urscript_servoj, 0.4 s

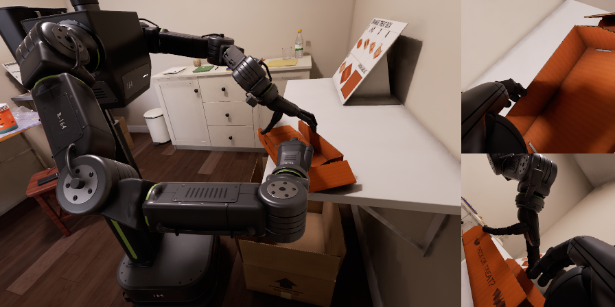R joints 29 43 -18 65 129 -76 -97, 545 -270 879, 30 67 -68, 12 68 72, 33, tips 12 16 104, 20 62 105, 5 62 105, -8 34 56, -18 33 50. L joints 76 1 -92 77 39 -75 79, 560 -112 865, 1 -1 -100, -100 8 -1, 81, tips 12 31 89, 18 -109 90, 3 -112 90, -11 -111 87, -26 -105 70. Torso joints 690. Base. Camera 462 -683 1169, -11 85 -52, 99 5 -13
servoj([0.4974, 0.7473, -0.3145, 1.1362, 2.2587, -1.3350, -1.6967]) # right
rq_move(150) # right
set_thumb([0.012, 0.016, 0.104]) # right
set_index([0.020, 0.062, 0.105]) # right
set_middle([0.005, 0.062, 0.105]) # right
set_ring([-0.008, 0.034, 0.056]) # right
set_little([-0.018, 0.033, 0.050]) # right
servoj([1.3213, 0.0164, -1.6021, 1.3401, 0.6882, -1.3017, 1.3763]) # left
rq_move(0) # left
set_thumb([0.012, 0.031, 0.089]) # left
set_index([0.018, -0.109, 0.090]) # left
set_middle([0.003, -0.112, 0.090]) # left
set_ring([-0.011, -0.111, 0.087]) # left
set_little([-0.026, -0.105, 0.070]) # left
set_torso([0.690])
set_base([0.000, 0.000, 0.0000])

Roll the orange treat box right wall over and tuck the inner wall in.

servoj([0.4192, 0.8877, -0.3205, 1.2838, 2.3590, -1.2663, -1.6559]) # right
rq_move(153) # right
set_thumb([0.011, 0.017, 0.105]) # right
servoj([1.3132, 0.0148, -1.6085, 1.3286, 0.6921, -1.2821, 1.3574]) # left
set_thumb([0.008, 0.029, 0.090]) # left
set_index([0.022, -0.102, 0.095]) # left
set_middle([0.006, -0.106, 0.093]) # left
